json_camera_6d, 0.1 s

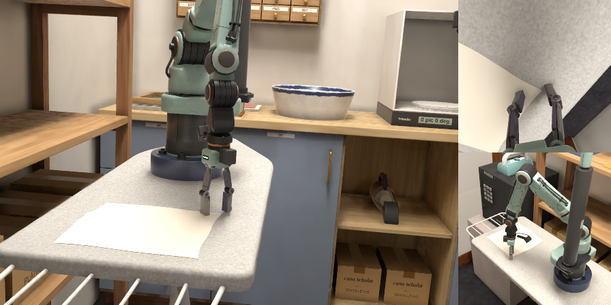R -23 94 974, -5 98 19, 80 -7 59, 36. Camera 1179, 5 -98 -19
{"arm": {"position": [-0.023, 0.094, 0.974], "rotation": [-0.596, -0.182, 0.782, 0.801, -0.070, 0.594], "gripper": 0.036}}

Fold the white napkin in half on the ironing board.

{"arm": {"position": [-0.023, 0.102, 0.975], "rotation": [-0.600, -0.181, 0.779, 0.798, -0.070, 0.598], "gripper": 0.036}}
